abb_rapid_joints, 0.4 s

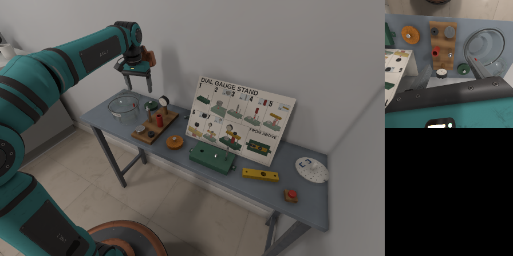R joints 1 -1 93 0 88 -1, 647 -13 239, 0 0 -100, 0 100 0, 87. Camera 0 -396 653, 72 16 -68, 21 -98 0
MoveAbsJ [1.3,-1.2,92.8,0.1,88.1,-1.2], vmax, fine, tool0;
g_MoveTo 86.8;

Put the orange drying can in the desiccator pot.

MoveAbsJ [9.9,-6.3,104.2,0.7,77.2,-7.6], vmax, fine, tool0;
g_MoveTo 37.7;
